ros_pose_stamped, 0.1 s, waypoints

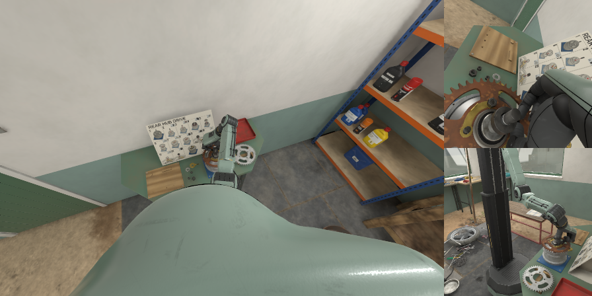R 623 -81 142, -2 -9 -100, 26 96 -9, 1, tips 22 40 129, 24 68 131, 8 52 89, -14 48 79. Base. Head -14 58. Camera 97 -16 993, 52 -13 -84, -24 -97 0
pose: {position: {x: 0.6229, y: -0.0810, z: 0.1417}, orientation: {x: -0.132, y: -0.990, z: 0.044, w: 0.003}}
gripper: {position: 0.0007}
thumb: {thumb_x: 0.0221, thumb_y: 0.0403, thumb_z: 0.1290}
index: {index_x: 0.0244, index_y: 0.0678, index_z: 0.1308}
middle: {middle_x: 0.0082, middle_y: 0.0524, middle_z: 0.0890}
ring: {ring_x: -0.0135, ring_y: 0.0482, ring_z: 0.0794}
base: {forward: 0.0000, left: 0.0000, turn_left: 0.000}
head: {pan: -0.243, tilt: 1.006}

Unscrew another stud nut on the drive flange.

pose: {position: {x: 0.6213, y: -0.0789, z: 0.1413}, orientation: {x: 0.176, y: -0.983, z: 0.041, w: -0.007}}
gripper: {position: 0.0000}
thumb: {thumb_x: 0.0231, thumb_y: 0.0503, thumb_z: 0.1240}
index: {index_x: 0.0264, index_y: 0.0601, index_z: 0.1267}
middle: {middle_x: 0.0082, middle_y: 0.0525, middle_z: 0.0820}
ring: {ring_x: -0.0135, ring_y: 0.0483, ring_z: 0.0740}
